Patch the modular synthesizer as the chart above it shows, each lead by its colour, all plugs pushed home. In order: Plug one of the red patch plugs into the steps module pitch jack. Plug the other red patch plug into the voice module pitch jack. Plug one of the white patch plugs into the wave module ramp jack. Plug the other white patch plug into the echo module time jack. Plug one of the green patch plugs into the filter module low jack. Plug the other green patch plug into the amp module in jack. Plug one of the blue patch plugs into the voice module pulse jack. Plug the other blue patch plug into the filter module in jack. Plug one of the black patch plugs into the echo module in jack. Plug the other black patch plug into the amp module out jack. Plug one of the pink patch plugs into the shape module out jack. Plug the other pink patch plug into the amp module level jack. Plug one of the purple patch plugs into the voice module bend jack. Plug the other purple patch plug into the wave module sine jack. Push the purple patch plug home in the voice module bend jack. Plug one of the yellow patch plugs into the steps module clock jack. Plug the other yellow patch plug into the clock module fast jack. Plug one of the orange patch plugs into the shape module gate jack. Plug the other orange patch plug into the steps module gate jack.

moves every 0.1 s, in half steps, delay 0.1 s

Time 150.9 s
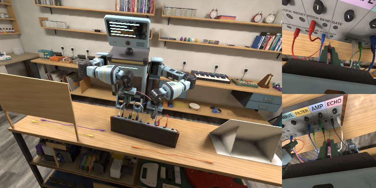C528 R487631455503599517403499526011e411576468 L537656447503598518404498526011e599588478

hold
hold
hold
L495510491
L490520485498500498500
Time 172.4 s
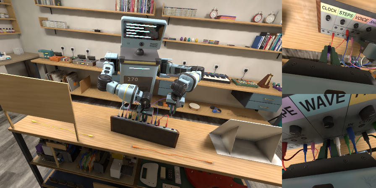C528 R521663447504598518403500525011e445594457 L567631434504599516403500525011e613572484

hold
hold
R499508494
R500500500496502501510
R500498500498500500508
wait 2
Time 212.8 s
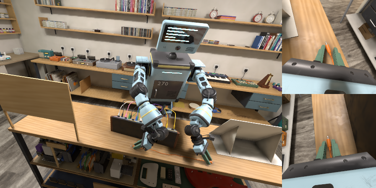C528 R505679399430571511516500599018e505599446 L624679378555571455437500422027e634605457

hold
L500502500
hold
hold
hold
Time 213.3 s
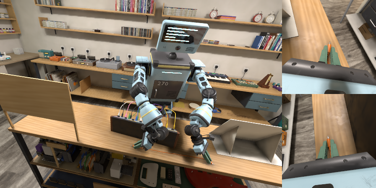C528 R505679399430571511515500599011e505599446 L624679378555571455437500422011e634605457

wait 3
R498466498500496498500 L500468498504504500500
R500426496503490494500e465434494 L498430498508506503500
R499390496507484491500e452408498 L496394498509510505500e539420491
R498380502512478487500e447406506 L490382503515514506500
R500372500514472484500e442406513 L486372502519518506500
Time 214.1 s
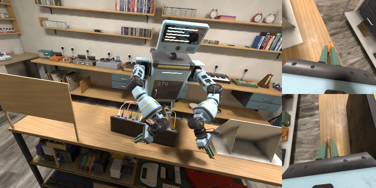C528 R505662398433574507506496600011e498587445 L623662377550575456432503426011e640595456

R502372500516468482500e445414519 L480370502519520508500
R500374500516468482500e451422524 L480374502519520508500
R500372498514468482500e456428529 L480370502519520508500
R502374502514466482500e460436531 L477374505521520509500
R503378508516464482500e462442534 L474378511523522509500
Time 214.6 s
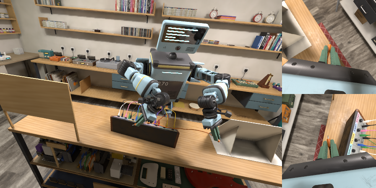C528 R505627398446584500474484595011e483564451 L618627378536585463419509441011e646574457

R503400525519460480500e458454533 L469400524525524509500
R503426539519458476500e447468536 L465424540527526511500
R504446553519456474500 L461444554527526511500
R504470563521456476500 L460470564527526511500
R506488569521456476500 L457488569527528511500
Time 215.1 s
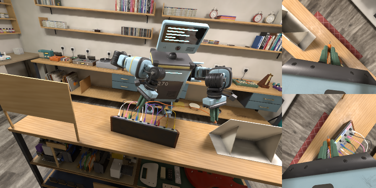C528 R506605410468595498433479571011e467553463 L607605390519596480406512467011e645562459

R507496573521456474500 L457494573529528512500
R511504578521456474500e445516534 L451506583529526512500e512504501
R515514576521456476500e454518529 L448514592529526512500e516508502
R523530571519460478500e465524520 L443528600525524511500e516518498
R531550562517466480500e475530509 L439548605523520509500e513530496
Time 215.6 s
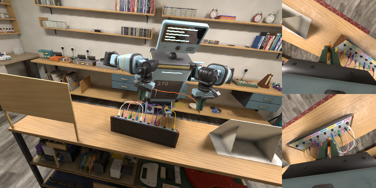C528 R510607430490599508407488534011e453558471 L594606414506600501400506495011e649564460

R537562547512474485500 L439560603519516506500e509532495
R542568537509480489500 L441568602513512506500
R542572531509484491500 L443574600511510505500
R543568529507484491500 L444570596511508505500
R535558525505486491500 L452558579509506505500
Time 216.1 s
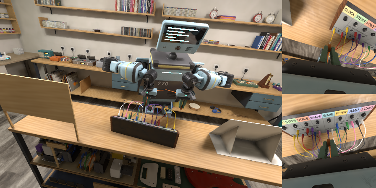C528 R521625440499599516401496514011e453567468 L578624441502599514400501507011e649574457

R524544519505490493500 L464544560508506503500e485522494
R513522510 L482524532
L495508511
R502500500 L500500500
hold
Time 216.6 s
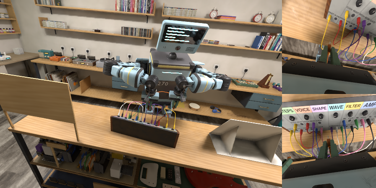C528 R525631443501598518400499509011e454570466 L573630450501599517401499510011e647577457

hold
hold
B501500490
B503500473
B505500457
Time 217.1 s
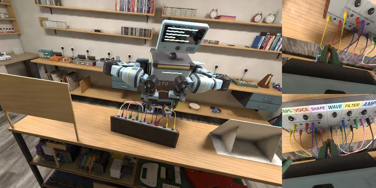C528 R522631444502598518401499513011e452570470 L570630449502599517401499513011e644577453

B506500451
B506501456
R500500500 B504501471
hold
hold
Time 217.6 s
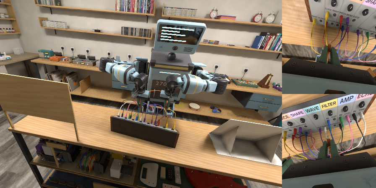C528 R509631449504598518403500526011e444570483 L558630447504598517404499526011e632577442

hold
hold
hold
L499536494
L497572490
